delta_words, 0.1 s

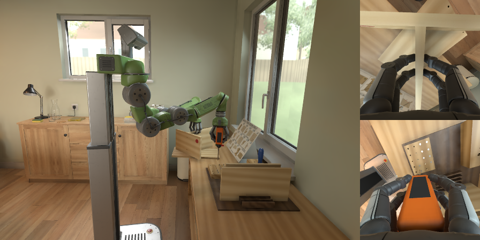R 250 382 1243, 0 100 -1, 97 0 -26, 32, tips 18 -24 145, 18 24 146, -18 26 146, -18 -24 145. L 132 450 1650, 0 100 0, -65 0 76, 8, tips 18 11 146, 18 -13 146, -18 -13 146, -18 11 146. Base. Camera 1362, 0 20 98, 100 -1 0

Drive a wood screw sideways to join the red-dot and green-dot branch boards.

R left 1 up 1 near 1 tipaway 0 close 15t499534483i502450468m502448466r502550467 L up 7 near 3 ccw 9 close 8t500466476i500548461m500548461r500453461 B500500500
